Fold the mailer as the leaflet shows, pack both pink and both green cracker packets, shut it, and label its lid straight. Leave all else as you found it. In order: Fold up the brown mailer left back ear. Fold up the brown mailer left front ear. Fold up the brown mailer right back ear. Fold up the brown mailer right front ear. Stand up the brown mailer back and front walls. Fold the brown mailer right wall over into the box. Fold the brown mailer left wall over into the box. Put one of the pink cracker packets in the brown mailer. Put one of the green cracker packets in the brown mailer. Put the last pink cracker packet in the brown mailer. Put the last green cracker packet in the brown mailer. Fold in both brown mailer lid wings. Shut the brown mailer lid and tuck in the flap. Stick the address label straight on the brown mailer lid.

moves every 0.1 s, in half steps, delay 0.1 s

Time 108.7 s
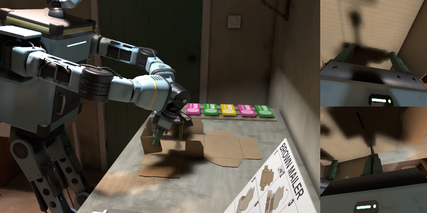C517 R495629532458591507484500401020e452560494 L508640571498600499401498516099e484562640

hold
R504494499501498496500
R519462497497500481500
R539430496495500467500e492442458
R564436490496500461500e498446475
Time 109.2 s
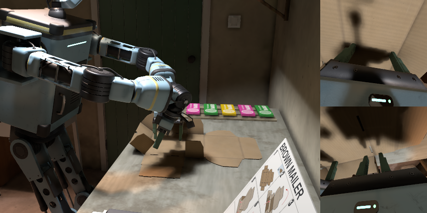C517 R498623531468594505484500401030e451553488 L508640571498600499401498516099e484562640

R585466485494500461500e502470498
R600482483494500459500e506482511
R601492486494500459500e508490513
R601504486494500459500
R595522487494500461500
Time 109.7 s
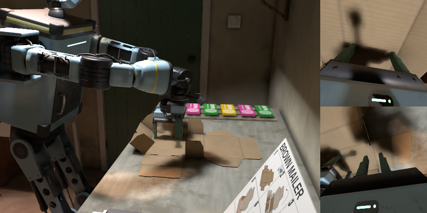C517 R522615527506600499484500401030e453549491 L508640571498600499401498516099e484562640

R564538492496500475500
R531554499
R516562501
R512558502500500500496
R506536501
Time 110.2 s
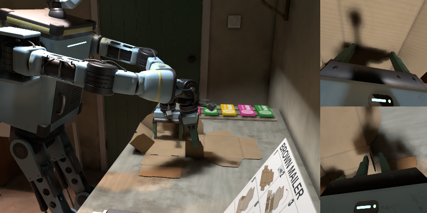C517 R535627525520598497484500401028e454557498 L508640571498600499401498516099e484562640

R502512500500500498496
hold
R500502500500500500496
R502502500
R502502500500500502496
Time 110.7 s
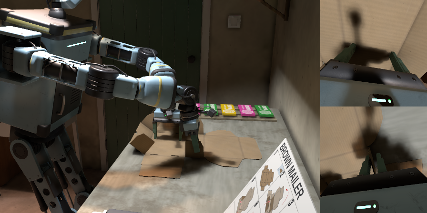C517 R535630525521598497484500401018e454558498 L508640571498600499401498516099e484562640

hold
R500502500500500500496
hold
R502502498500500500497
hold
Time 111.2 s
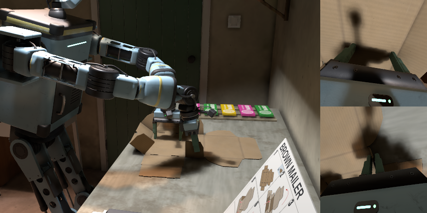C517 R535630526521598497484501401007e454558499 L508640571498600499401498516099e484562640

R504502490498500500497
hold
R502500488
R494494489
R485484492496504497500e494480475
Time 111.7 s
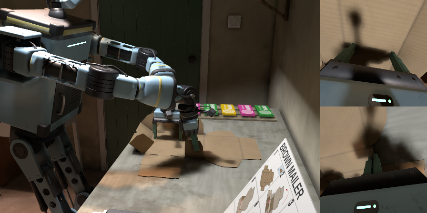C517 R534630527521598498486501401002e454558497 L508640571498600499401498517099e484562640

R476474496496502497506e490472464
R465470503498500500500e486474459
R454476507500500500500e483480455
R450480508e479480454
R444488511500498500500e478486458
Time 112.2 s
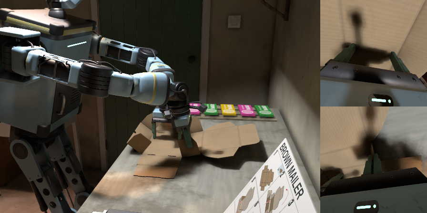C517 R526625526526597496483500401003e449552485 L507640571499600499402499519100e484562640

R441498513500496500500e478492462
R441510515502496500506e481500469
R443524515502496500500e482508475
R447536514500496502500
R455542513500498502500
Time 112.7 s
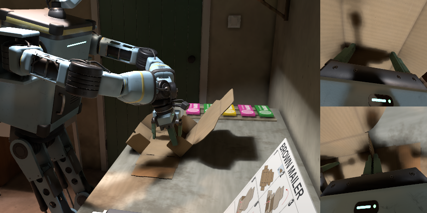C517 R512626528531595495483500401003e444552477 L507640571498600499402498519100e484562640

R464544510502498502500
R474540508502496502500 L505524509
R485530508 L504500511
L504468511503496494496e508472515
L504428511501496494500e512450524
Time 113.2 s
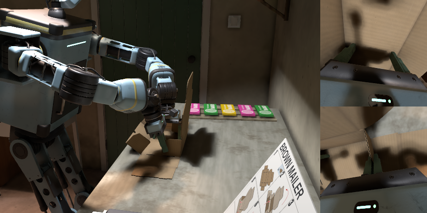C517 R506633529531595494484499401003e442556476 L507639572498600500402498517099e485560642

L500402512499498494496e511440532
L490404523499498496500e508444540
L482412534501498496496
L461450553500500498500
L443484568498500498500
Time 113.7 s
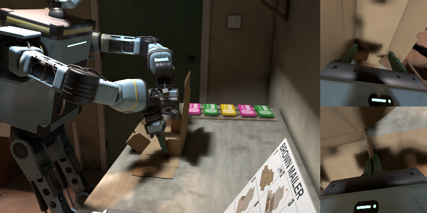C517 R506633530531595495485500401002e442556476 L505614578504600499401504516088e487546655

L433502578500498498500
L438506573500500498500
L461506544
hold
hold
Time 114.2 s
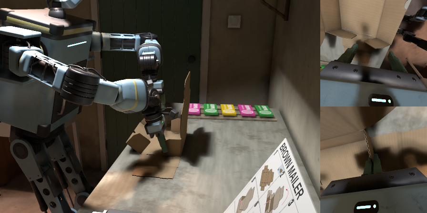C517 R506633530531595495484500401002e442556476 L491613595506600499401507516088e484546671

hold
hold
hold
L500504500
L502506500
hold
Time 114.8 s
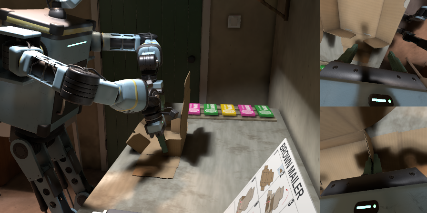C517 R506633530531595495484500401002e442556476 L491614594506600499401506516088e484546670

L500502500
hold
hold
R500508502500500500490 L502534490e502512486
L507560483500498500500e504526476
L521540485500498502500
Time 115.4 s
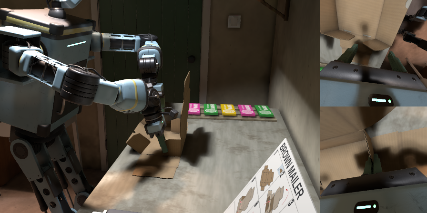C517 R506633530531595495484500401002e442556476 L491621593506600499401506515088e485549668

R500506500 L536502492501500504500
L546490493
L548496493500500502500
L547504495500500502500
L549510496500500502500
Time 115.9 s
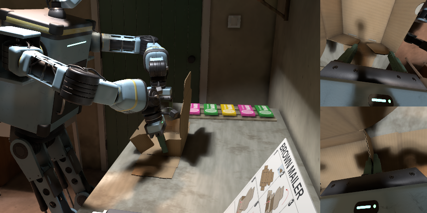C517 R506633530531595494484500401002e442556476 L502619590501600500401502515089e485549664

L547518495502500502500
L543526497502500500483
L527530498
R500506502502498502524 L510532502499500496484
L499530504
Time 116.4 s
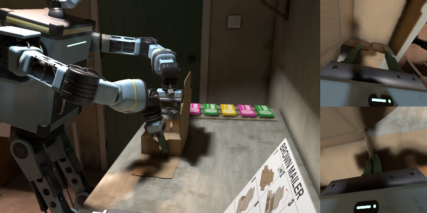C517 R505634530531595495484500401010e442556476 L510622589499600500401499515066e486551659

R500498500 L497532504500500498500
R496472499
R490444498
R488432498e493458481
R487432492500502502500
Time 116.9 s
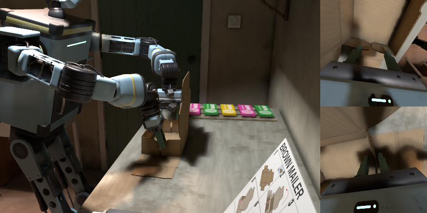C517 R503624530531595496485500401026e441551473 L510622589499600500401499515065e486551659

R487442455498502510500
R487456417499500518500
R488482395498500524500
R489506389498500524474e465490466
R489522393498500524500e470496473
